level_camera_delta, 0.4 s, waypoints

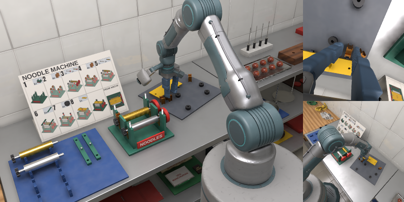R 33 877 1305, 0 100 0, -74 -1 -67, 28. Base. Camera 928, -3 57 82, 100 5 0

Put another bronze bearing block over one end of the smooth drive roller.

R502514502500500500500 B500500500
